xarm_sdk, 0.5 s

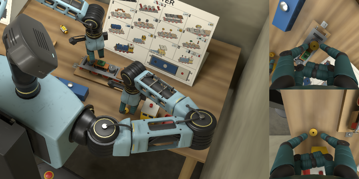R 352 -171 42, 0 0 -100, 98 17 0, 32, tips 19 -24 131, 19 24 131, -19 -19 81, -19 12 105. L 444 48 97, 0 0 -100, 69 72 0, 28, tips 19 22 131, 19 -22 131, -19 19 81, -19 -12 105. Base. Camera -388 -540 1459, 48 24 -84, 52 -85 6
right.set_servo_cartesian([351.9, -171.3, 42.1, -180.0, 0.1, 100.0])
right.set_gripper_position(245)
right.move_thumb(18.5, -24.0, 131.3)
right.move_index(18.6, 24.3, 131.2)
right.move_middle(-18.6, -19.2, 81.0)
right.move_ring(-18.6, 12.0, 104.7)
left.set_servo_cartesian([443.6, 47.6, 97.5, 179.9, 0.2, 136.4])
left.set_gripper_position(216)
left.move_thumb(18.7, 22.3, 130.8)
left.move_index(18.6, -22.2, 131.0)
left.move_middle(-18.6, 19.3, 81.0)
left.move_ring(-18.6, -12.0, 104.7)
base.move(0.0, 0.0, 0.0)

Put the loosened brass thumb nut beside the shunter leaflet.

right.set_servo_cartesian([351.9, -171.2, 42.1, -180.0, 0.1, 100.0])
right.set_gripper_position(247)
right.move_index(18.6, 24.9, 131.7)
right.move_middle(-18.6, -21.3, 85.3)
right.move_ring(-18.6, 21.1, 91.7)
left.set_servo_cartesian([422.6, 44.4, 101.7, 180.1, 0.1, 61.6])
left.set_gripper_position(221)
left.move_index(18.6, -22.5, 131.1)
left.move_middle(-18.6, 20.7, 84.8)
left.move_ring(-18.6, -21.2, 92.1)
base.move(-0.1, 0.0, 0.0)
